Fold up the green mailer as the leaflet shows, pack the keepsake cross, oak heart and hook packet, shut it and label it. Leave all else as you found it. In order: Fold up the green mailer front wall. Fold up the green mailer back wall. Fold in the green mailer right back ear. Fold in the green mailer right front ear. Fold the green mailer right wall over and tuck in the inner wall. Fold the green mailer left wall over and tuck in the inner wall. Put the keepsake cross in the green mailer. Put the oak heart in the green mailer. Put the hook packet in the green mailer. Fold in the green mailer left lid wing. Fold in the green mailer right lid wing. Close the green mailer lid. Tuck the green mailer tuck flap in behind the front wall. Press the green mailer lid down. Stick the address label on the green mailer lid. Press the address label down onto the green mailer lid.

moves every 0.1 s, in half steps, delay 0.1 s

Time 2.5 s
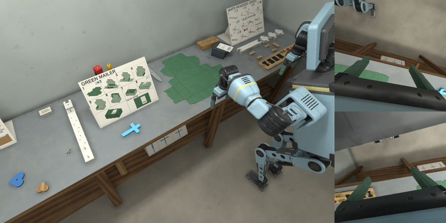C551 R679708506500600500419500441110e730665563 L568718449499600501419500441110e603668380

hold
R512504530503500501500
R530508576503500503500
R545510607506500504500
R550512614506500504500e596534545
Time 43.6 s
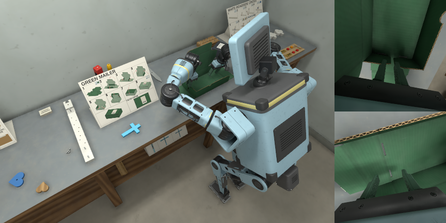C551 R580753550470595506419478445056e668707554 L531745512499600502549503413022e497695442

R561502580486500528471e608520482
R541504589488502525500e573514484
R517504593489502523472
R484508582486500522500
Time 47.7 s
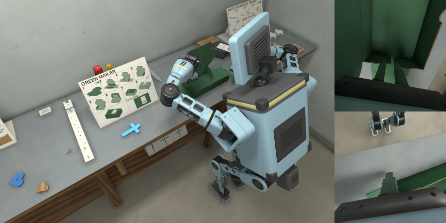C551 R609753529482596480420474446000e694708551 L531745512499600503549503413022e497695442

R442502552
R439502538
R430502518
R425504498e430494505
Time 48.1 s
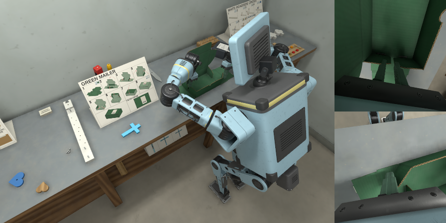C551 R596753539484596478420474445000e681709554 L531745512499600503549503413022e497695442

R432504475
R445502457
R467502448
R486502446
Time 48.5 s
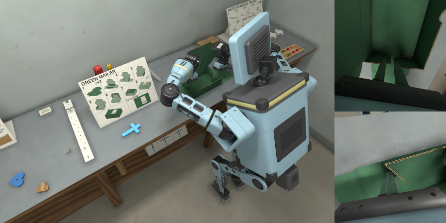C551 R583753533484596478420475445000e667708554 L531745512499600503549503413022e497695442

R495502468
hold
R498504501
R498504501
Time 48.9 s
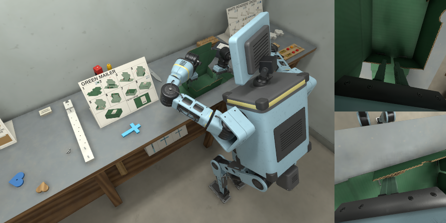C551 R581753526484596479420475445000e665708554 L531745512499600502549503413022e497695442

R499504504
R501504527
R507502557501500496500
R520502576506500492500
R535502579509500490500
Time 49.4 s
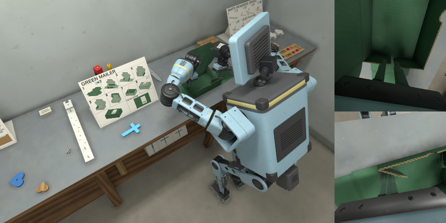C551 R583753533485597480420477445000e666708554 L531745512499600503549503413022e497695442

R556502578514500487500e540480501
R573502578519502483500
R579500576521502482500
R581500576521500482500
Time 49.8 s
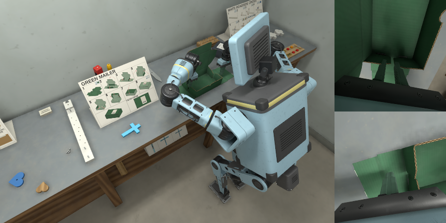C551 R596753550495600492418491444000e674705554 L531745512499600503549503413022e497695442

R581504576516500486500
R575508571511500490500
R557524556e542500492
R536540536
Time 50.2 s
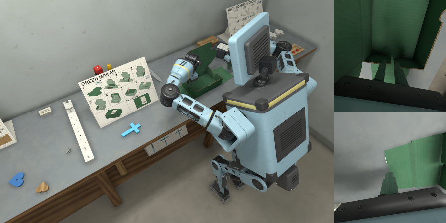C551 R613754565504600503418505443000e685704553 L531745512499600503549503413022e497695442

R515542518
R500536506
R494520502
hold
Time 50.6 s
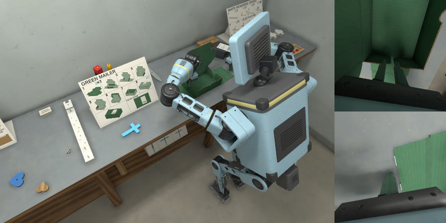C551 R617761568504600503418505443000e689706552 L531745512499600503549503413022e497695442

hold
R483506493
R470504487499498498500
R470504487
R484502495
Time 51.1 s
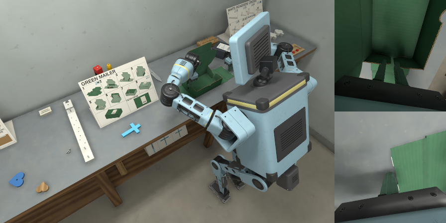C551 R614761566504600504418506443000e687706553 L531745512499600503549503413022e497695442

R487496498
R489490498
R486482496496500506500
R486480496493500511500
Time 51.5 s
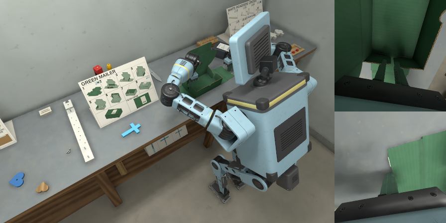C551 R613760566506600504418507443000e686706553 L531745512499600502549503413022e497695442

R484480495489498517500
R484480495488498519500
R483480493484500522500
R478480493483500525500
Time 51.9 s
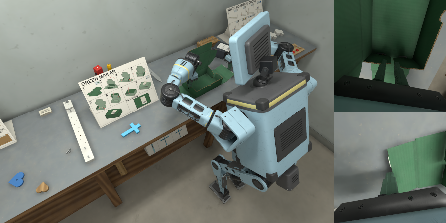C551 R613755565497600498418496442000e689705552 L531745512499600502549503413022e497695442

R475480489483500525500
R472480486484500522500
R470482485484498522500
R469484483482498523500
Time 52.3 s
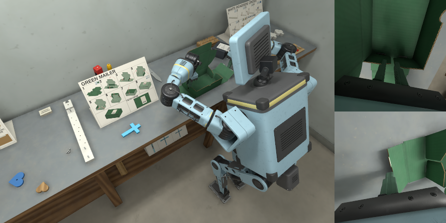C551 R610750564481597487420477444000e693706551 L531745512499600502549503413022e497695442

R469490483484500522500
R475496488486500520500
R500508506490500514500
R530524526494500506500
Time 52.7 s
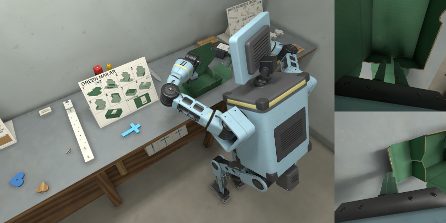C551 R605746560466591477426459448000e696708551 L531745512499600503549503413022e497695442

R543536534497500503500e534506488
R541544534
R522546522499500503500
R498542505496500506500
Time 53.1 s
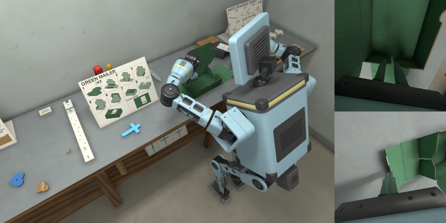C551 R613752566463589474427455449000e702710548 L531745512499600503549503413022e497695442

R472520486490500514500
R452494472482500523516
R447474469481500525500
R453464474484500522526
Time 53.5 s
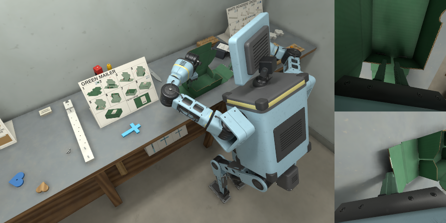C551 R609756563454583468432444452004e703714548 L531745512499600503549503413022e497695442

R461466479491500516500
R463474479494498508515
R469484483495500504500
R469488483495500504512
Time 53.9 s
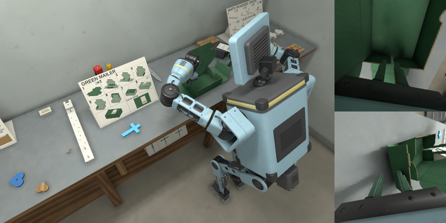C551 R601749558445574461440432457044e701715548 L531745512499600502549503413022e497695442

R468494481497500503500e487496505
R463498479497498503500e483496506
R455502473496498506500
R447504469494500508500
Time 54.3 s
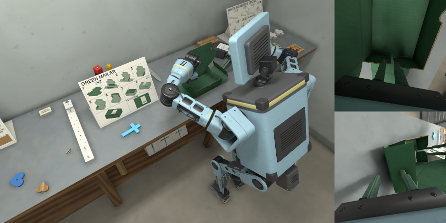C551 R595746553442571460442429459055e698714549 L531745512499600502549503413022e497695442

R447500468496500506500
R449496469
R452492472504498492500
R458492476510500486500
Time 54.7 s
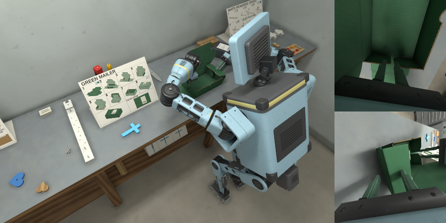C551 R585745546439567458445426462056e692716551 L531745512499600503549503413022e497695442

R466496482516500478500e450464513
R475504488517500471497e447456512
R484508495519500468500
R487510498521500469497
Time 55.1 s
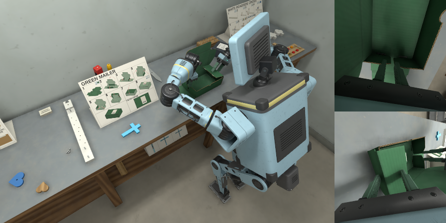C551 R579744541450579465435439454054e681709554 L531745512499600503549503413022e497695442

R489514499521500469500
R492516501520500472500
R494514502512500481500
hold
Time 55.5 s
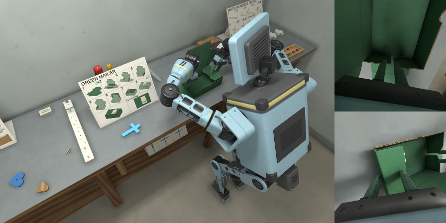C551 R577745541469593479424463447051e670702554 L531745512499600503549503413023e497695442

hold
hold
R498516505511500490497
R498524505523502480493
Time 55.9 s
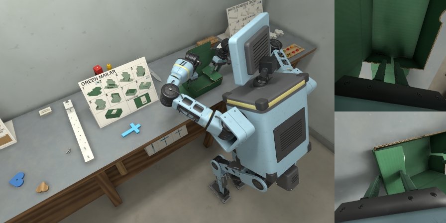C551 R577746540472594481423466446051e669701554 L531745512499600503549503413023e497695442

R496530506527502474500
R496538506527502474490
R499542509530502481490
R496542508532500489492
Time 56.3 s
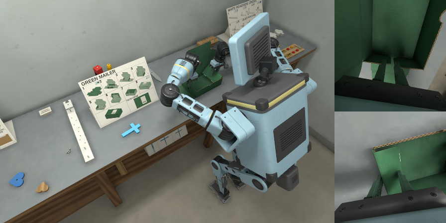C551 R578750542489599500418491443036e660697553 L531745512499600503549503413023e497695442

R497532510527500497500
R496518508518498504490e495492498
R498516507516498505500
R498514505518498504490
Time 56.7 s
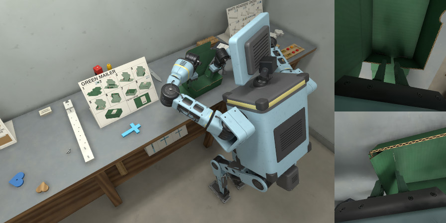C551 R579754543492597521418505443027e657694552 L531745512498600503549503413023e497695442

R498512505515500506500
R498512505514500510490
R498510507513500513500
R500510506513500513500
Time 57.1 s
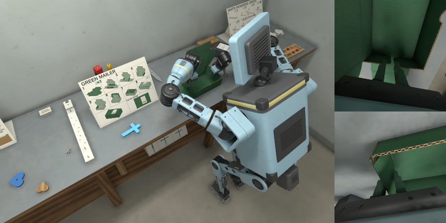C551 R579754545484594531418505442020e660694552 L531745512499600503549503413023e497695442

R500510506515500512500
R501510508517500511500
R499510511517502511500
R499508511514502510500
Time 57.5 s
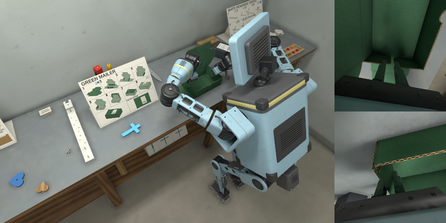C551 R579754545473588539419501442017e664695553 L531745512499600503549503413023e497695442

R499508511508500506492
R499508511503500501500
hold
hold
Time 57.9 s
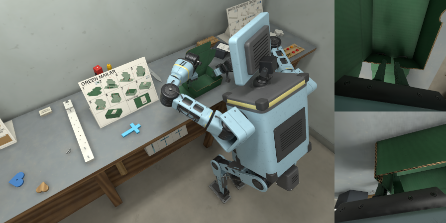C551 R579754545468584545418500442014e665696553 L531745512499600503549503413023e497695442

hold
R499508509499500498495
R499512509
R499524509
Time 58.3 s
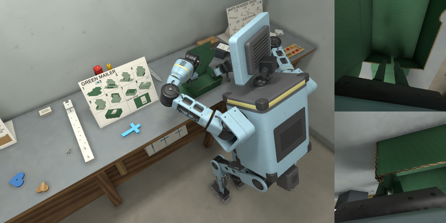C551 R579754545468584544418500442013e665696553 L531745512499600503549503413023e497695442

R497540510
R497554510501502496500
R498556507502500493505
R498552505
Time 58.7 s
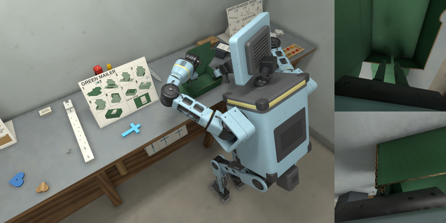C551 R579757546469583546418501443011e664697553 L531745512498600503549504413023e497695442

R496548508
R494544508506498498500
hold
hold
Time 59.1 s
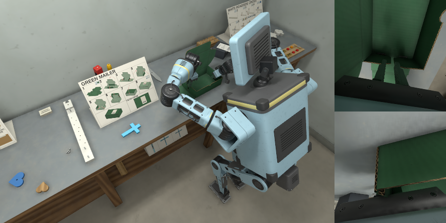C551 R580758545471585544418502443010e664698553 L531745512498600503549504413023e497695442

R494514508503498503500
R494490508502498506500e508490499
R492484509504498507500
R494492506
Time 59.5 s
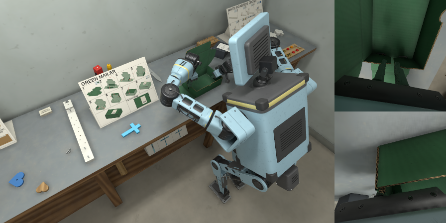C551 R580757545470585543418500442009e665697553 L531745512499600503549503413023e497695442

R494512506501500504500
R496528506
R495540504504500499500
R495554504504500494500
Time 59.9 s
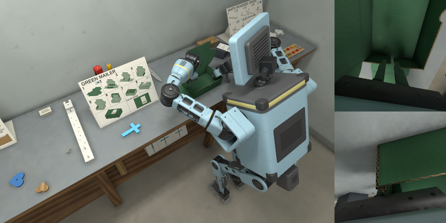C551 R579757546469584544418500442009e665697553 L531745512498600503549503413023e497695442

R497556503
R496552506
hold
hold
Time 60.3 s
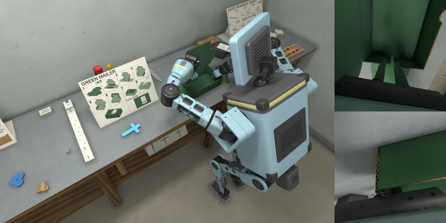C551 R580758545470585543418501442010e664697553 L531745512498600503549504413023e497695442

R494516506507502502500
R494490506506502504500
R494484506506500506500
R494492506503500503500
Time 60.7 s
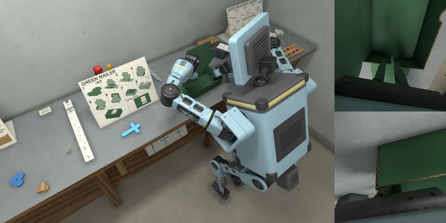C551 R580757546470585544418501442009e665697553 L531745512499600503549503413023e497695442

R495510504
R495526504
R495542504504500499500
R495556504504500494500
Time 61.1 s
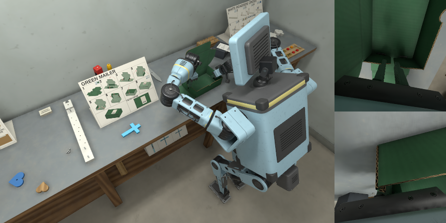C551 R579757546469584544418500442009e665698553 L531745512498600503549503413023e497695442

R495558504
R496554506
hold
hold
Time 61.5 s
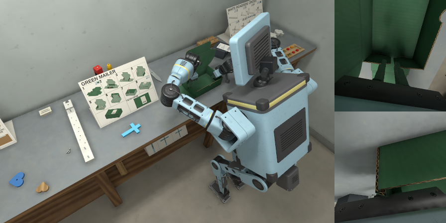C551 R580758545470585543419501442009e664698553 L531745512498600503549504413023e497695442

R494518506507502502500e494502500
R494490506506502504500e502488499
R494484506e502486499
R494492506505500502500e504494501
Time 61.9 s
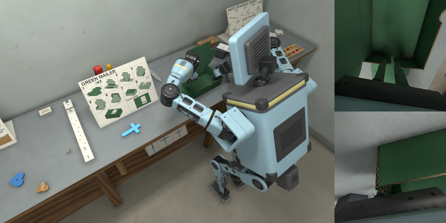C551 R580757546470585544418501443010e665697553 L531745512499600503549503413023e497695442

R495510504
R495528504
R495542504504500499500
R495556504504500494500
